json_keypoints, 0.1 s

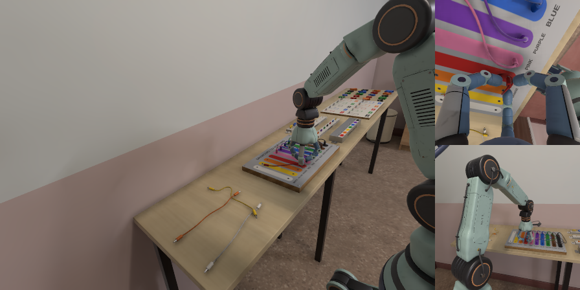R 367 -161 42, 0 0 -100, -97 23 0, 21, tips 0 -18 133, 16 9 133, -16 10 132. Base. Camera 53 584 495, 66 -62 -42, -72 -69 -9
{"arm": {"points": [366.7, -161.5, 161.7, 386.7, -166.0, 41.7, 346.5, -156.6, 41.8], "thumb": [0.0, -18.2, 132.5], "index": [16.1, 9.4, 132.7], "middle": [-16.3, 9.6, 132.2]}, "base": [0.0, 0.0, 0.000]}

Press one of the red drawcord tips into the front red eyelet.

{"arm": {"points": [366.2, -161.7, 161.2, 381.7, -165.0, 41.2, 350.7, -157.8, 41.2], "thumb": [0.0, -13.3, 132.5], "index": [12.7, 7.0, 132.7], "middle": [-12.8, 7.6, 132.2]}, "base": [-0.1, 0.1, 0.000]}
